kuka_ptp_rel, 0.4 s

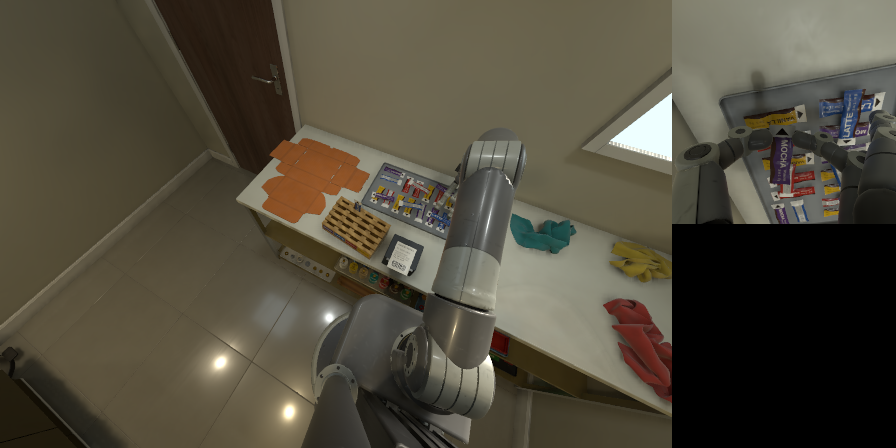R joints -8 65 -24 62 9 69 160, 762 -48 861, -1 3 -100, -96 29 2, 23, tips 0 -26 158, 30 114 166, 0 20 160, -30 114 165. Torso joints 806. Base. Camera 1 184 1658, 45 21 -87, 41 -91 0

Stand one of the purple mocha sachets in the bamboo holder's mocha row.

PTP_REL {A1 -7.60, A2 -16.45, A3 0.14, A4 23.49, A5 18.12, A6 -25.93, A7 -9.71}
GRIP(19.1)
